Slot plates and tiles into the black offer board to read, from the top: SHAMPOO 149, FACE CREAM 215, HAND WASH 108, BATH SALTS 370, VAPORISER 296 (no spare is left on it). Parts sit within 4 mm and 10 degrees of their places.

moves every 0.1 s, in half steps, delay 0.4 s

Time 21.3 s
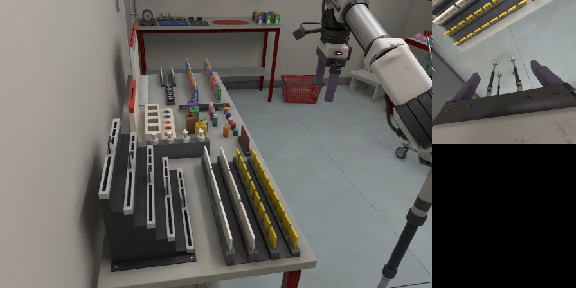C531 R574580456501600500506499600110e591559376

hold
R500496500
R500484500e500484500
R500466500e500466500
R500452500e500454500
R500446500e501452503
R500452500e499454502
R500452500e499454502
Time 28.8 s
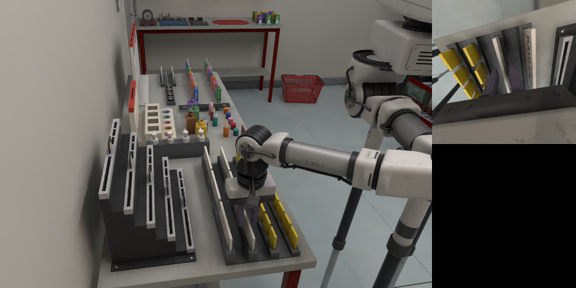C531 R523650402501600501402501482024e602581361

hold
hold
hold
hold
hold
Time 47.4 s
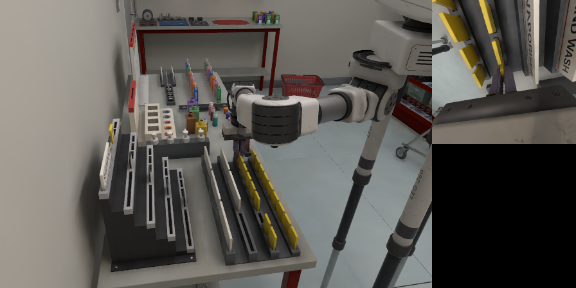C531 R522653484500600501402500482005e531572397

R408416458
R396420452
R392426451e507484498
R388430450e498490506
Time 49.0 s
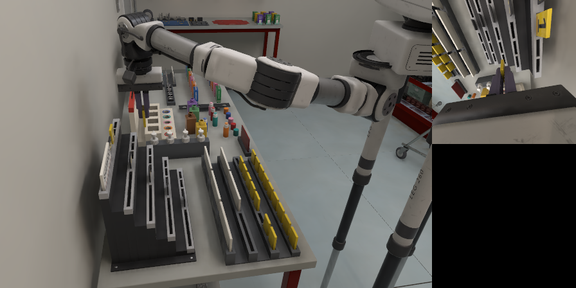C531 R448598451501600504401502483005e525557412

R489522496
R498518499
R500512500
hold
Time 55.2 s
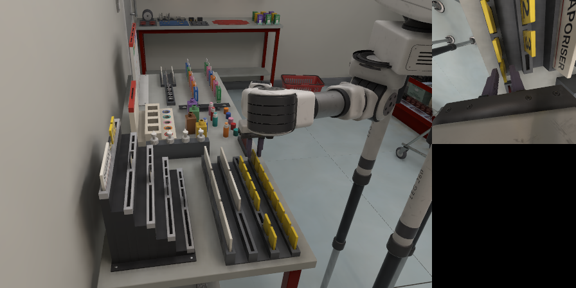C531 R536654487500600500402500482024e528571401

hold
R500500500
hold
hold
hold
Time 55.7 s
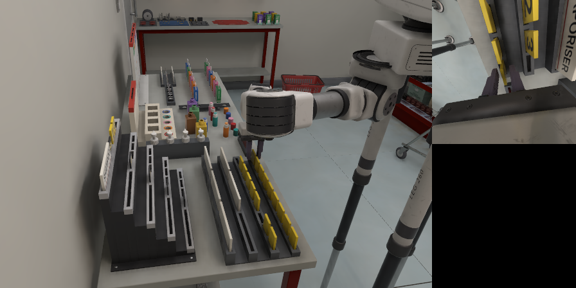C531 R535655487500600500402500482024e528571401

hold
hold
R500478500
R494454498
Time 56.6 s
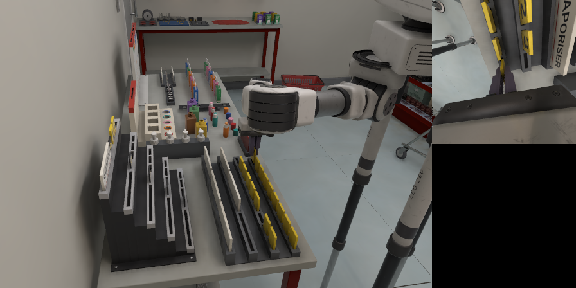C531 R533647486500600500402500482005e530566399

R384434474
R384436470
R384438468
R383440465
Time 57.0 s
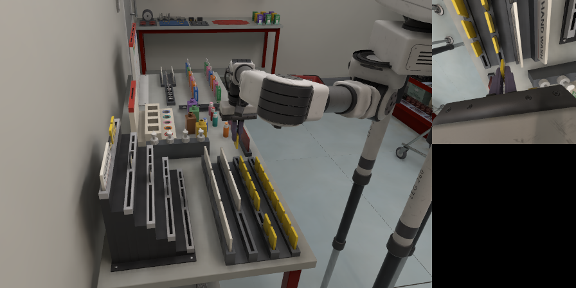C531 R514632483501600501402501482005e534562396

R381442465
R382442463
R382444461
R381446458
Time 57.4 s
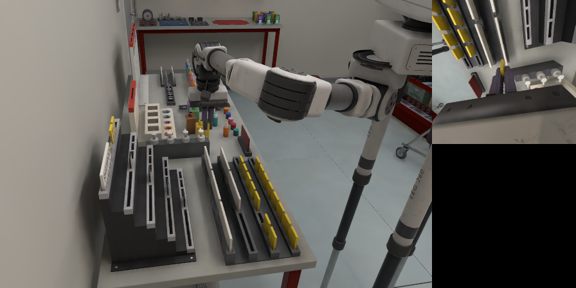C531 R490619477501600501402501482005e534559398

R382450456
R380454456
R382456456
R393464460
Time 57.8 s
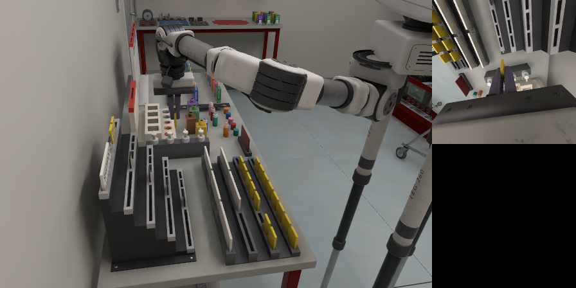C531 R466607469501600502402502483005e529557405

R408474465
R429492473497500501500
R449506482
R474518490
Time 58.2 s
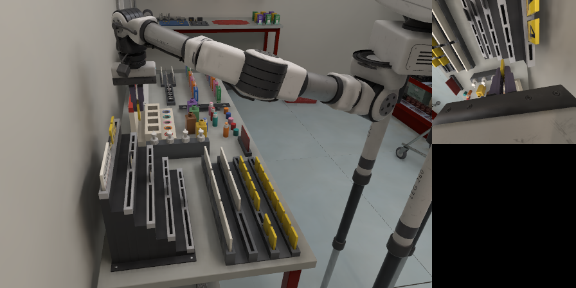C531 R443598461501600503402502483005e522556420

R489520496
R498518499
R500512500
hold
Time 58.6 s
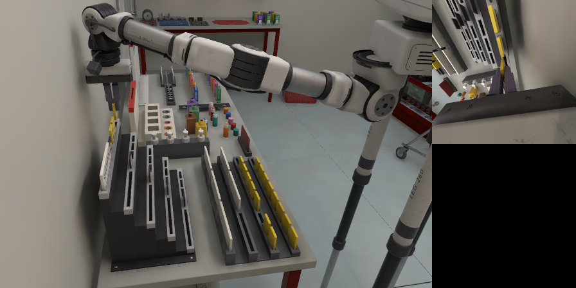C531 R432598457501600502401501483005e517558433

R500504500
hold
hold
hold
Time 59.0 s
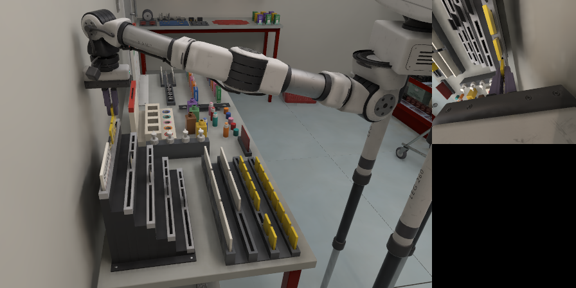C531 R432601456501600502401501483005e517560432

R502504501
R503508499
R501514498
R500514500
R500518500
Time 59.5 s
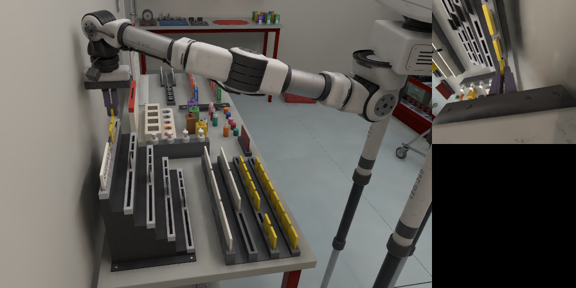C531 R432601456501600502402501483005e517560431

R500518500
R500512500
R500504500
hold
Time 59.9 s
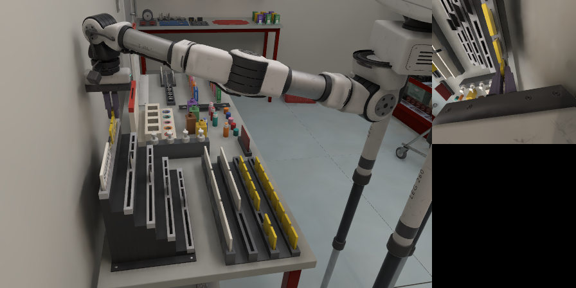C531 R432603456501600502402501483005e517561430

hold
R500504500500500500519
hold
hold
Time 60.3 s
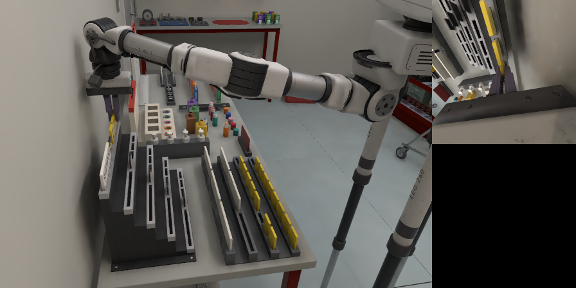C531 R432605456500600502402501483005e517562429

hold
hold
hold
R500484500
R500460500
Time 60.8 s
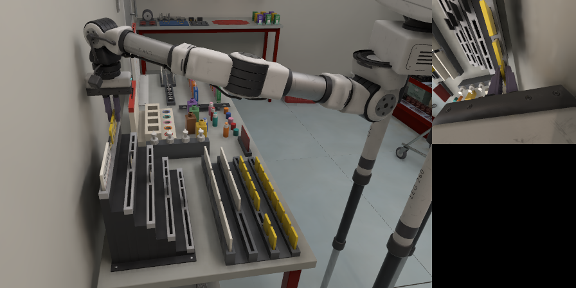C531 R432606456500600502402501483023e517562429

R512438495
R536430484
R563450474
R585490464
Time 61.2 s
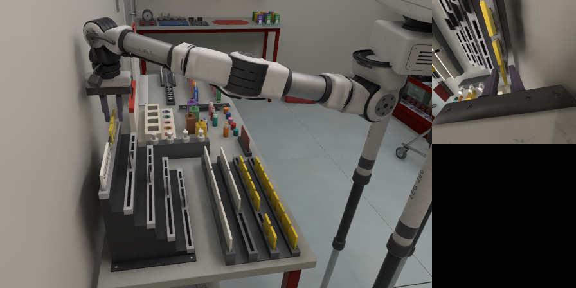C531 R432602456500600502402501483024e517560430

R601526460
R610548457
R614560458
R616572459
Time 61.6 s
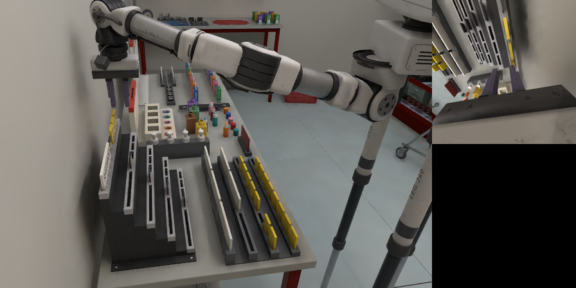C531 R443593452500600502401500483024e524554416

R613578462
R610582465
R609586467
R605590472
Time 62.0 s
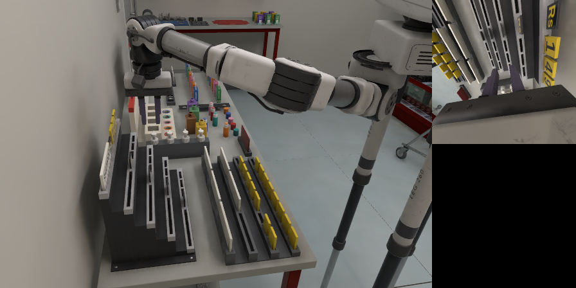C531 R466604443500600501402500483024e540556392

R600590477
R584584487
R566574496
R545560504
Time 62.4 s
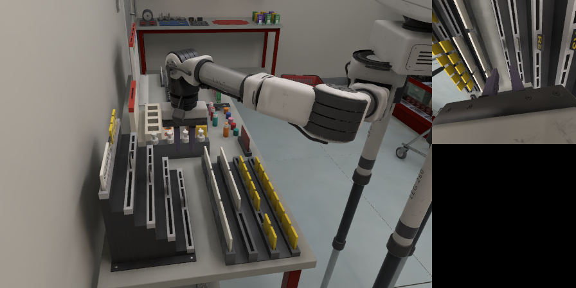C531 R487621436500600501402500482024e556562376

R528548505
R514534502
R504520499
R500508500
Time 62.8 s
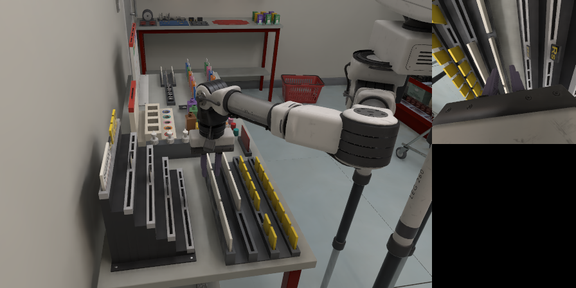C531 R501637434500600501402500482024e564568370

hold
hold
hold
R500518500
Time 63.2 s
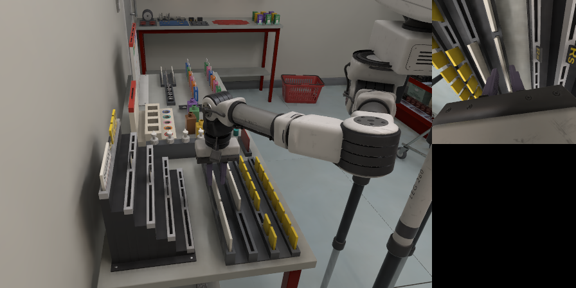C531 R503642434500600501402501482024e565571370

R500536500
R500538500
R500526500
R500512500
hold
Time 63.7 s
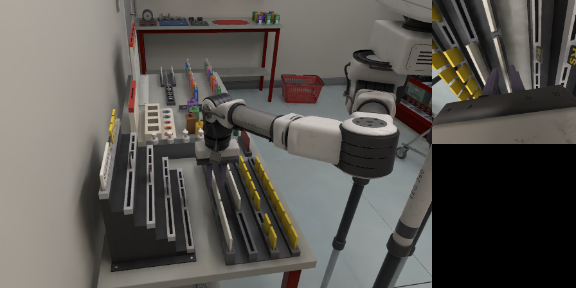C531 R503645434501600501402501482024e564572370

hold
R500500500500500500476
hold
hold
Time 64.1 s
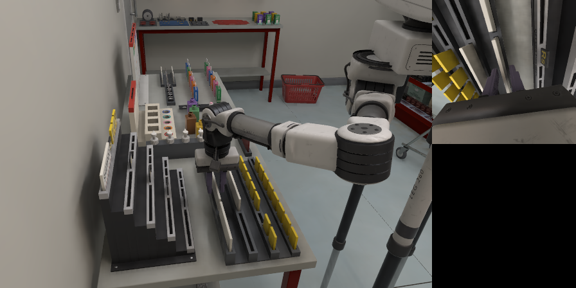C531 R503649434500600501402501482024e564574370

hold
hold
hold
hold
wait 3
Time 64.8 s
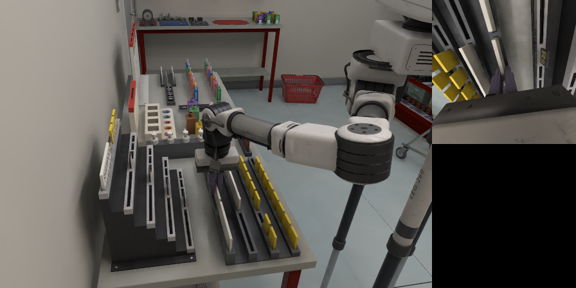C531 R503649434500600501402501482005e564574370

R500480500
R494460498
R472446489e497482503
R448444477
R430440463
R421436450
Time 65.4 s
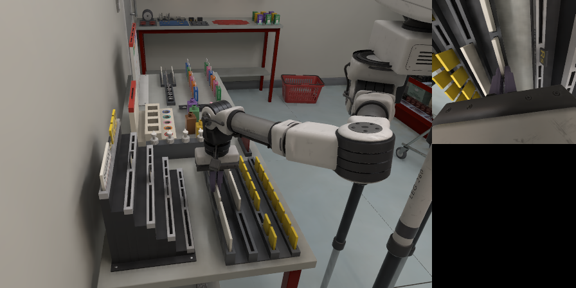C531 R503645434500600501402500482005e564572370

R418434441
R419436437
R420436435
R420438435
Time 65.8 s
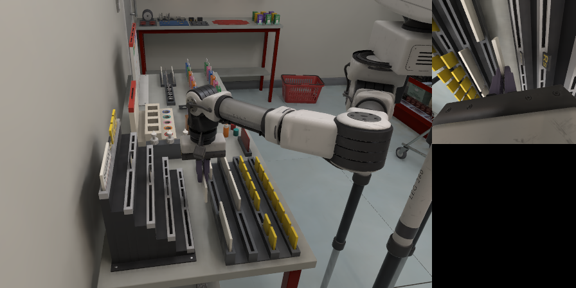C531 R490633428501600501402501482005e561568372

R420440435
R419442437
R425450445
R432464457
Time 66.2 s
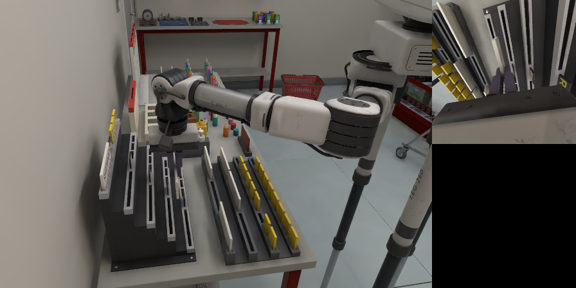C531 R474619415501600502402501482005e555564376

R446484472
R461502485
R479516493
R492520499
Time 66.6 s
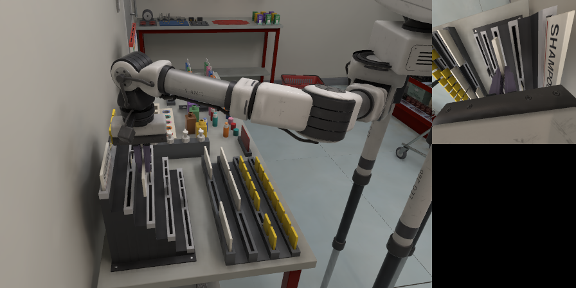C531 R458609404500600502402501483005e546561384

R498516499
R500512500
R500508500
hold
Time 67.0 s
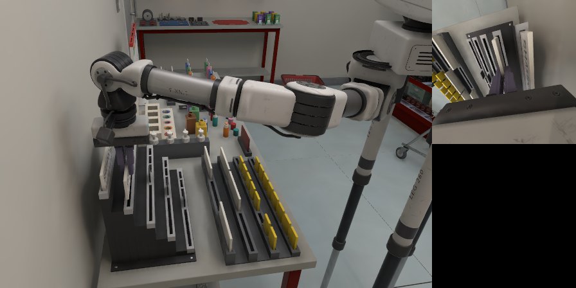C531 R453611402500600502402500483005e541563387

hold
hold
R500504500
R500510500
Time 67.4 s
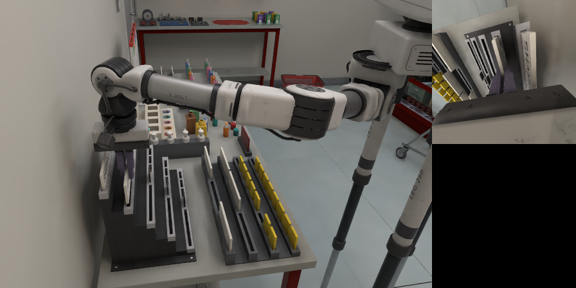C531 R453613402500600502402500483005e541564387

R502514501
R500514500
R500516500
R500518500
hold
R500504500
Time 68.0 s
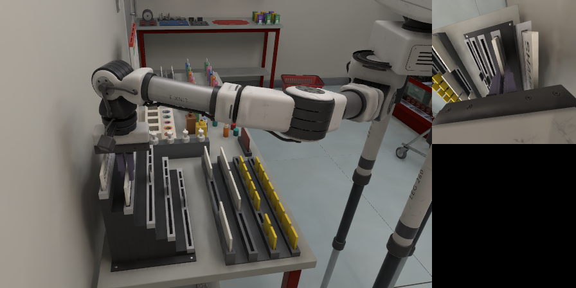C531 R453615402500600502402500483005e542565387

hold
hold
R500504500500500500519
hold
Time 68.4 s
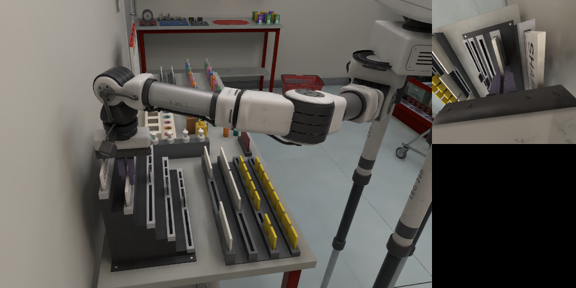C531 R453617402500600502402500482005e542566386

hold
hold
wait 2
R500484500
R500460500
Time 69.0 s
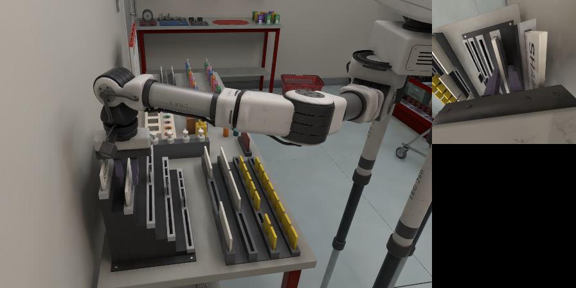C531 R453618402500600502402500482024e542566386

R508440507
R523436520
R550458541
R576494564
